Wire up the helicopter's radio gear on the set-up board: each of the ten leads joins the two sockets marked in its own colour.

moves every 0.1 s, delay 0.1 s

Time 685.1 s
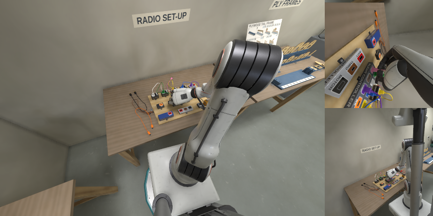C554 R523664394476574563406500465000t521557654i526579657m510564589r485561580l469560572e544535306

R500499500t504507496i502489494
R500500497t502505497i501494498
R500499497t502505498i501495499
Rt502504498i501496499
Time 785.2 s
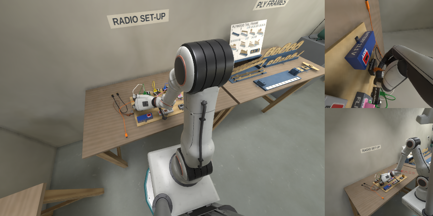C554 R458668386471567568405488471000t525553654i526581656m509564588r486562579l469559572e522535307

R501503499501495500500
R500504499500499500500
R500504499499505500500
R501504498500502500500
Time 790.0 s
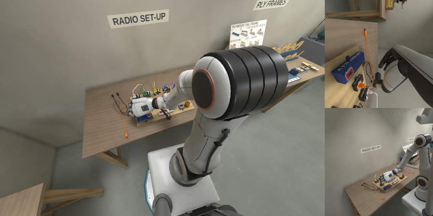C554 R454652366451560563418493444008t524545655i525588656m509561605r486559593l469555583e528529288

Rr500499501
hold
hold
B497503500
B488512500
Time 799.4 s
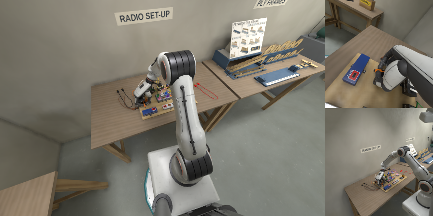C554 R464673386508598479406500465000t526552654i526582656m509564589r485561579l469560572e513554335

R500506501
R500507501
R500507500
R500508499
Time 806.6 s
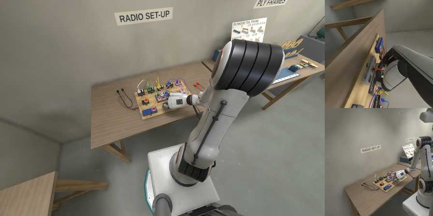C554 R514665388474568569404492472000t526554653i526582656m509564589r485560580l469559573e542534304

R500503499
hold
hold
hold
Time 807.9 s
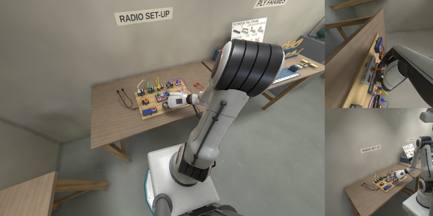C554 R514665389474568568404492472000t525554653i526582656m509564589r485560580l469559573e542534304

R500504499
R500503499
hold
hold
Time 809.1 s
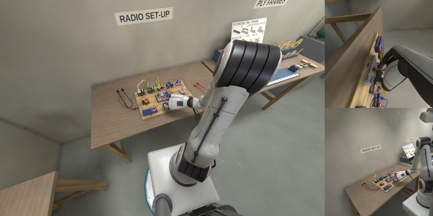C554 R514666389471562572405486473000t525554653i525583656m509564589r485560580l469559573e545536309

R499503500503496495500
R498503500499501495500
R499504500497505498500
R501505500497506502500
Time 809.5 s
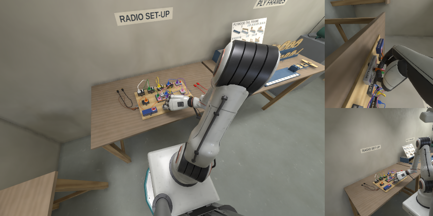C554 R514666389470561573406492467000t525554653i525583657m509564589r485560580l469559573e545536308

R501506500
R501506500500500502500
hold
hold
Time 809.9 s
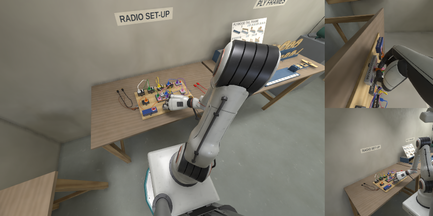C554 R514667389471562573405489471000t524555653i525583657m509564589r485560580l469559573e545536309

hold
R500504500500502499500
hold
R501504500501498500500
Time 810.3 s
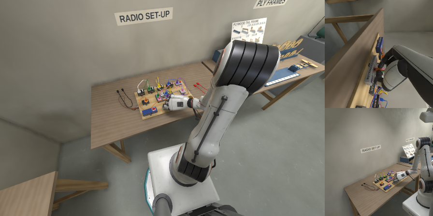C554 R514667389472562573404489473000t524555653i525583657m509564589r485560580l469559573e545536309

R501504500501495500500
R501505500500499500500
R501505500500504500500t504520490i505477486r500501499
R501505500500502500500
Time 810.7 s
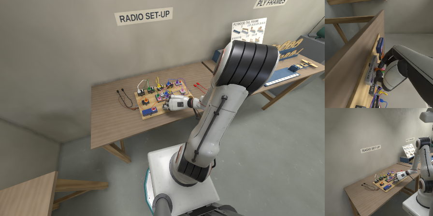C554 R514667389470561573405489470000t524555652i525583657m509564589r485560580l469559573e546537310

R501505500500497500500
R501505500
R501505500500500500500
hold
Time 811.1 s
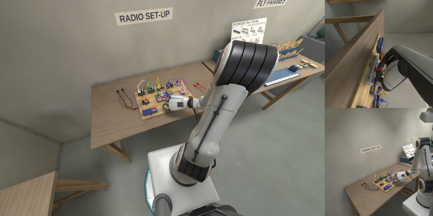C554 R514668389470561573405489470000t524555652i525583657m509564589r486561579l469559572e546537310

R501505500
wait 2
Rt501510495i502488494
Rt499500500i500499500
Rt500499500i500501500
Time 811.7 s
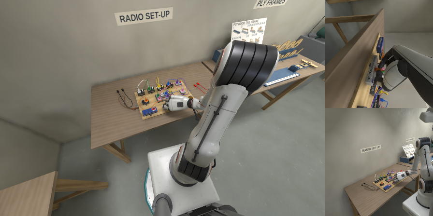C554 R514668389471561573405489471000t524555652i525584657m509564589r486561579l469559572e546537310

Rt501498501i500501500
Rt501497500i500501499
Rt501497500i500501499
Rt500497500i500502500
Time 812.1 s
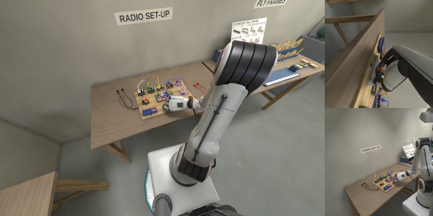C554 R514669389471562573405489471003t524552653i525587657m509564589r486561579l469559572e546537311

hold
hold
hold
R500498499
R499495499
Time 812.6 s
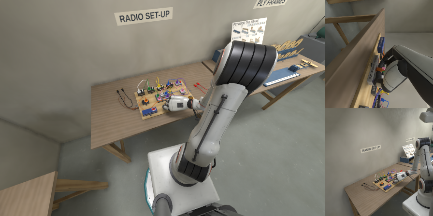C554 R514669389471561573405489471005t524550653i525588657m509564589r486561579l469559572e546537311

R499490498499500498500t500498501i500499500m500499504r501499502l500499502
R499484496496498495500t500497501m500499508r501495505l499499505
R500479495495497494500t500497501m500499508r500498508l500498505
R501478496494497493500t500498501m500500509r499499506l501498507
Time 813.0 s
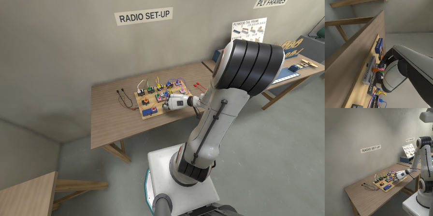C554 R514662387473566570405493469006t524548654i525588657m509563596r487557585l468558577e542533302

R501478496494497493500m500501505r499500504l502498506
R500478496495497494500t500499501m500500503r500500503l501500502
R500483496496498495500m500500503r500500503l501500503
Rr500500503
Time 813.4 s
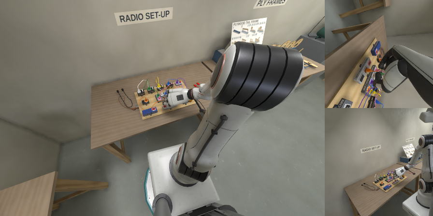C554 R515654385477574563406500466008t524546655i525588657m509563601r486557590l469556582e537530291

Rm500500503r500500503
R500500500m500499502r500500503l500499501
Rm500499502
hold
hold
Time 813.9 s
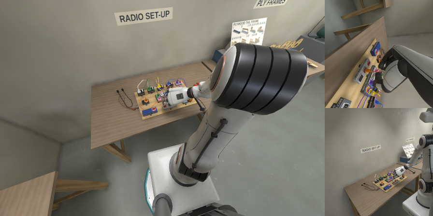C554 R515654385477574563406500465007t524546655i525588657m509562605r486557594l469555584e536530291

Rt500499501i499502502
Rt500489511i497514513
Rt500470521i496537521
Rt501452519i496550515
Rt499457509i500541504
Rt497470499
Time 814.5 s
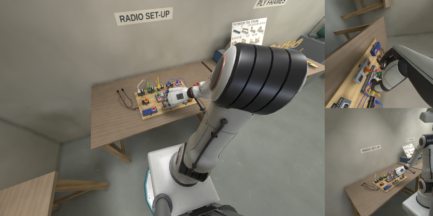C554 R515654385477574563406500465058t524515676i520627678m509562605r486557594l469555584e536530291

Ri501507498
Rt499494498
hold
Rt500510501i500489502
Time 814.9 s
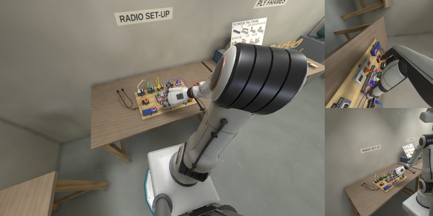C554 R515654385477574563406500465098t521485675i521647676m509562605r486557594l469555584e536530291

Rt500516502i500483502
Rt500516501i500483501
Rt500513500i500488500
Rt500512500i500488500
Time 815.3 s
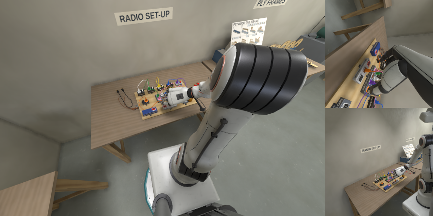C554 R515654385477574563406500465075t522500677i521631678m509562605r486557594l469555584e536530291

Rt499514500i500487500
Rt500513500i500488500
Rt500510500i500488500
Rt500509500i500488500
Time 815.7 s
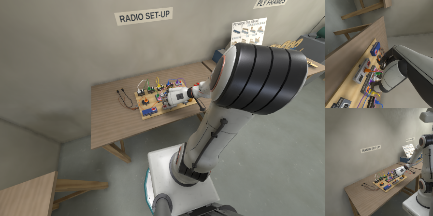C554 R515654385477574563406500465048t521518677i521614678m509562605r486557594l469555584e536530291

Rt500509500i500488500
Rt500509500i500488500
Rt500510500i500488500
Rt500510500i500488500
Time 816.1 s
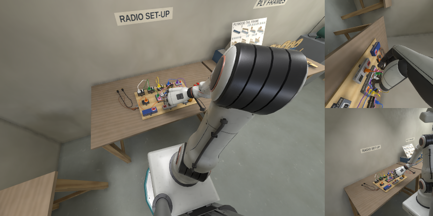C554 R515654385477574563406500465030t521529677i521598678m509562605r486557594l469555584e536530291

Rt500511500i500495500
Rt500511500i500494500
Rt500502499i500495499
Rt501513496i503481495m500500497r500500497l501501498
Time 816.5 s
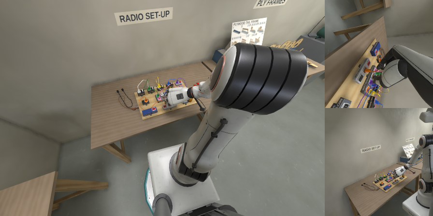C554 R515654385477574563406500465014t521541677i522590678m509562605r486557594l469555584e536530291

Rt500503500i500499500m500500501r499500500l501500500
Rt501508499i501495499m500500499r500500499l500500499
Rt499494502i498509502m500500502r500500502l500500501
Rt499498501i499506501
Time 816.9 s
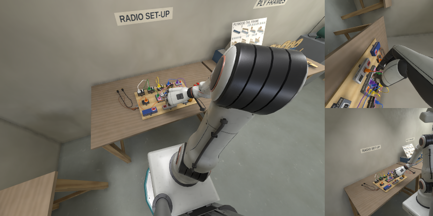C554 R515654385477574563406500465001t522549675i523580677m509562604r486557593l470555584e536530291

Rr500500501
hold
hold
R500505500
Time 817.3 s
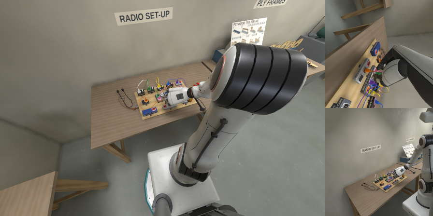C554 R515654385477574563406500465007t521546677i522586678m509562606r486557594l470556584e536530291

R500511500
R500513500
R500511499
R500506499
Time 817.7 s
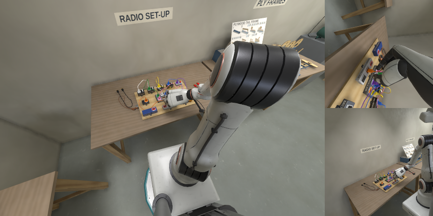C554 R514659385477574563406500465007t521546677i522587678m509562606r486557594l470556584e538531295

hold
hold
R500506499
R499512499
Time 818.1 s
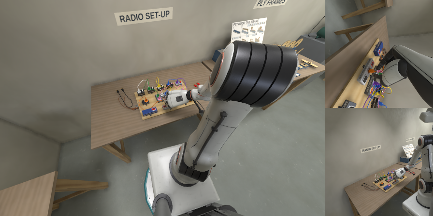C554 R515660385477574563406500465007t521546677i522587678m509562606r486557594l470556584e538531295

R499511500
R500507500
hold
hold
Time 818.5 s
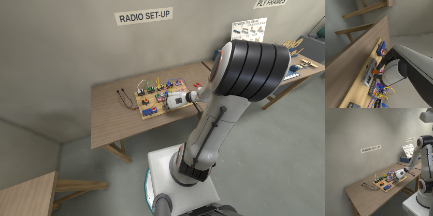C554 R514664385477574563406500465007t521546677i522587678m509562606r486557594l470556584e539532299

hold
Rt500505500i500497500
hold
Rt500505500i500496500
Rt500504500i500496500
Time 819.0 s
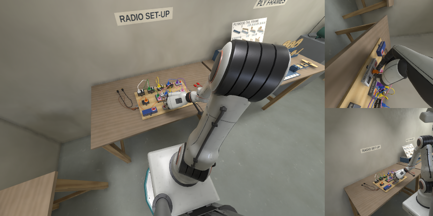C554 R514664385477574563406500465002t521549677i522584678m509562606r486557594l470556584e539532299

Rt500501500i500501500
Rt501514495i502487495m500500497r500500498l501500499
Rt503528489i505474489m500499495r500500496l501500496
Rt505537483i507464483r500500496
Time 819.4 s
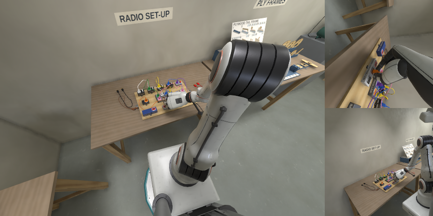C554 R514664385477574563406500465000t521552677i522583678m509562605r486557593l470556584e539532299

Rm500500495r500500496l501501496
Rm500500495r500500496l501501496
Rr500501496
Rt505534485m500500496r500501496l500501497
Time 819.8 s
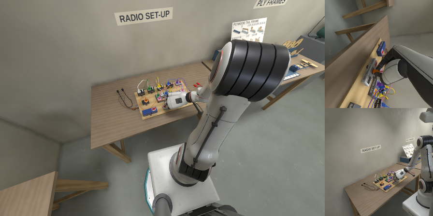C554 R514664385477574563406500465000t521554676i523582677m509562598r486557588l470557579e539532299

R500499499m500500496r500501496l500501497
R500498499
R500497499m500500496r499501496l500501497
R500496499
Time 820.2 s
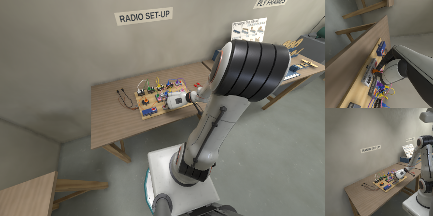C554 R514664385477574563406500465000t521554676i523582677m509562594r486558583l470558575e539532299

R500494499m500501497r499502498
R500493499
R500492499m500502498r500502499l500501499
R500492499
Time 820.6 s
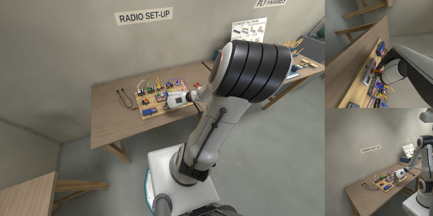C554 R514662385477574563406500465000t522554676i523582677m510563590r486559580l469559573e539531297

R500492499
R500490499
R501491499
hold
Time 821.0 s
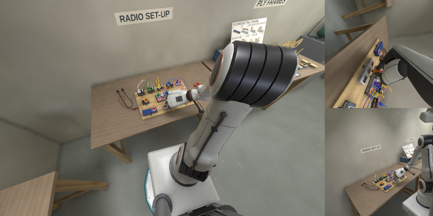C554 R514659385477574563406500465000t521554676i523582677m510564589r486560580l469560572e538531295

R500499500
hold
hold
R499486502
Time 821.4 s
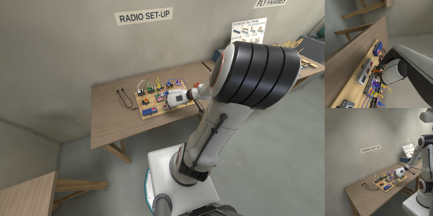C554 R514658385477574563406500465000t521554676i523582677m510564589r486560580l469560572e537530294

R498470505
R497455507
R496446509
R496443512
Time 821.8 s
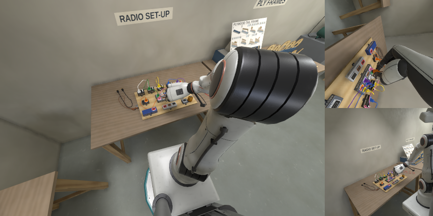C554 R513643387477574563406500465000t521554676i523582677m510564589r486560580l469560572e535529286

R495443515499499501500
R495445521
R495449527
R495456534
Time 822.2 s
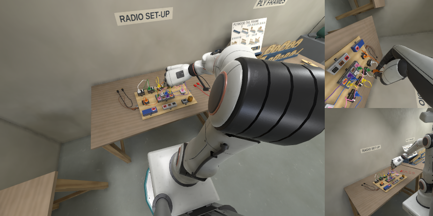C554 R511616397477575562406500465000t521554676i523582677m510564589r486560580l469560572e532528279

R495464539
R495474543
R496483544
R498495545501500502500
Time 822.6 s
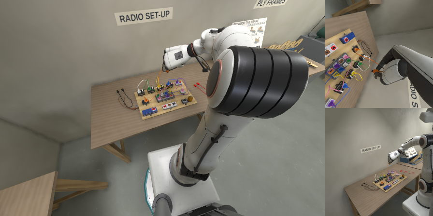C554 R508604414476575561407499464000t521554676i523582677m510564589r486560580l469560572e534530292

R499506544
R501521541501500501500
R504532534
R510543514501500501500
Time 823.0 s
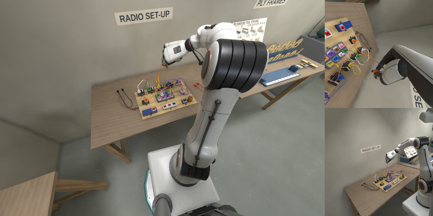C554 R508612432475576560407498464000t521554676i523582677m510564589r486560580l469560572e537536310

R516549493
R518547474
R517542463500500500500
R516539459
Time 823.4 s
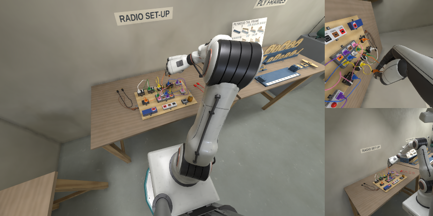C554 R515632424474575561407497463000t521554676i523582677m510564589r486560580l469560572e540536310

R515541459
R510541468
R505542479
R502536489
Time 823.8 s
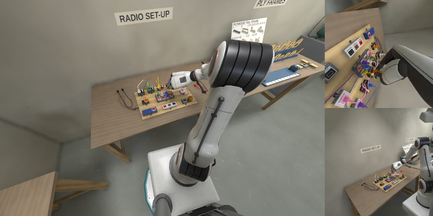C554 R520651410474575561407497464000t521554676i523582677m510564589r486560580l469560572e542536310

R500525496
R500513499
hold
R500499499t505536484i507464483r500501499
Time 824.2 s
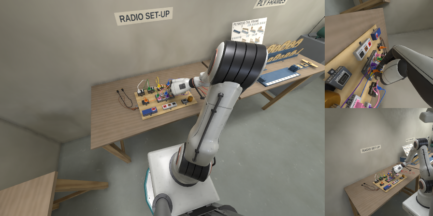C554 R520658409474575561407497464000t521554676i523582677m510564589r486560580l469560572e544538313

hold
hold
R498502502
R496505504
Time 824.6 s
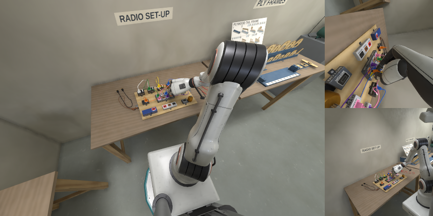C554 R520658410474575560407497464000t521554676i523582677m510564589r486561579l469560572e543538314

R497506503
R499506501
R501504498
R503502495
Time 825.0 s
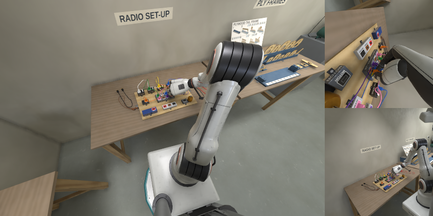C554 R519661411474575560407497463000t521554676i523582677m510564589r486561579l469560572e544539316

R505501492
R506500489
R506499488
R506499488
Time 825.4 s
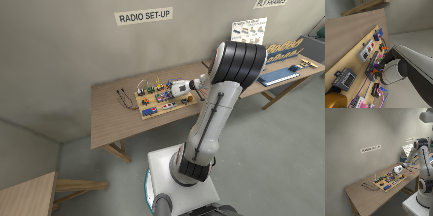C554 R521661407474575560407497464000t521554676i523582677m510564589r486561579l469560572e544539314

R504496492
R501494497
R496493505
R492493510
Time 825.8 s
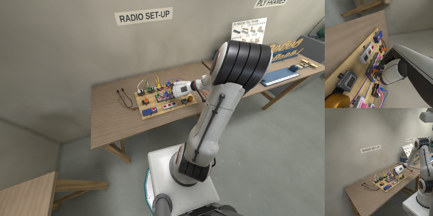C554 R522659406474575561407497464000t521554676i523582677m510564589r486561579l469560572e544537312

R492496511
R494499509
R496500505
hold
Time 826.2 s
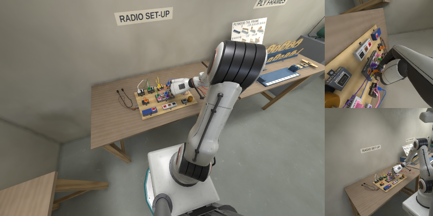C554 R519658409474576560407497463000t521554676i523582677m510564589r486561579l469560572e543538313

hold
hold
hold
R503504499500497504500
R505508500499495507500
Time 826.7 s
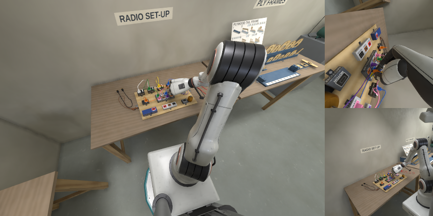C554 R519658410473575560407497463000t521554676i523582677m510564589r486561579l469560572e544539315

R504508501499497506500
R501505500500499502500
R499503499
R499504499
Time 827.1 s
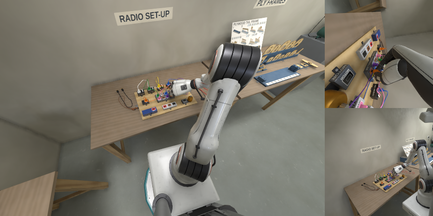C554 R520661410466574558409490459000t521554676i523582677m510564589r486561579l469560572e547542320

hold
hold
hold
R500501499499503500500
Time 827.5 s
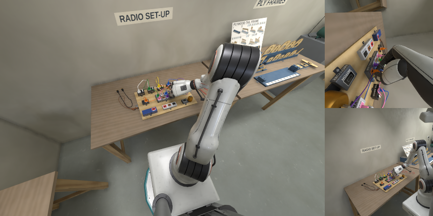C554 R520662410466574558409490459000t521554676i523582677m510564589r486561579l469560572e547542320

R500501499498505501500
R499500500497505500500
R499500501496503498500
R501501500498498501500
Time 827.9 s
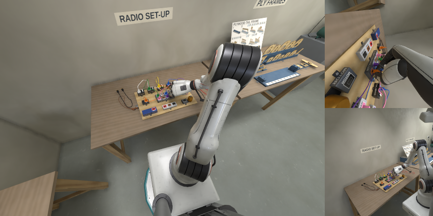C554 R520662410469575558407489465000t521554675i523582677m510564589r486561579l469560572e546541319

R503502500501493505500
R503503499504491503500
R501503499505491499500
R499503499503496496500
